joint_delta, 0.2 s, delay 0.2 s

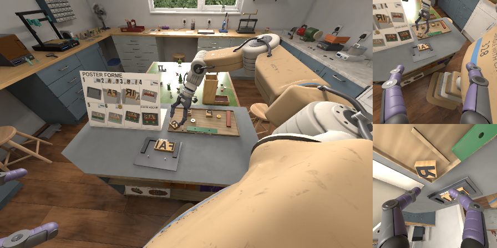R joints 102 50 -120 78 -50 33 -46, 465 -325 81, 8 48 -87, -99 15 -1, 59, tips 0 -38 146, 0 38 146. L joints 96 52 -45 144 -64 23 -135, 263 86 346, 13 -76 -63, -95 -29 16, 126, tips 0 75 146, 0 -74 147. Torso joints 517. Base. Head -42 47. Camera 80 -54 546, 51 -46 -73, -67 -74 0

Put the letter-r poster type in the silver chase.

R471399429306506636378501t500499500i500501500 L501501501502501501502500 B500500500
